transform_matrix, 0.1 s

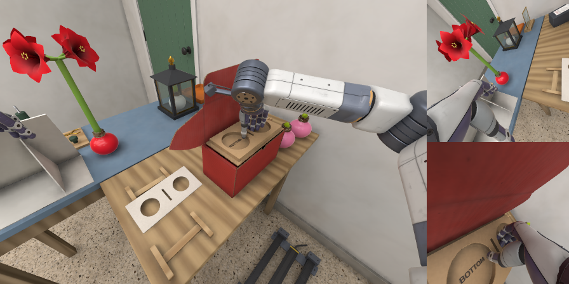R 569 -146 969, -5 -6 -100, 91 -41 -2, 27, tips 24 34 126, 21 82 126, 4 70 127, -13 81 122, -27 83 109. L 412 412 1062, 0 0 -100, -100 0 0, 96, tips 15 12 123, 21 -106 124, 4 -106 125, -13 -107 122, -28 -104 102. Base. Head -4 40. Camera 135 -5 1297, 77 -5 -64, -6 -100 0
right matrix: 0.411 0.910 -0.052 0.569 0.908 -0.414 -0.059 -0.146 -0.075 -0.023 -0.997 0.969; gripper: 0.027; thumb: 0.024 0.034 0.126; index: 0.021 0.082 0.126; middle: 0.004 0.070 0.127; ring: -0.013 0.081 0.122; little: -0.027 0.083 0.109
left matrix: -0.001 -1.000 0.000 0.412 -1.000 0.001 0.000 0.412 0.000 0.000 -1.000 1.062; gripper: 0.096; thumb: 0.015 0.012 0.123; index: 0.021 -0.106 0.124; middle: 0.004 -0.106 0.125; ring: -0.013 -0.107 0.122; little: -0.028 -0.104 0.102
base: 0.000 0.000 0.000
head: -0.062 0.697

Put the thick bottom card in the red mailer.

right matrix: 0.411 0.910 -0.052 0.569 0.909 -0.413 -0.059 -0.146 -0.075 -0.023 -0.997 0.963; gripper: 0.012; thumb: 0.024 0.044 0.124; index: 0.021 0.077 0.125; middle: 0.004 0.065 0.125; ring: -0.013 0.081 0.121
head: -0.061 0.695
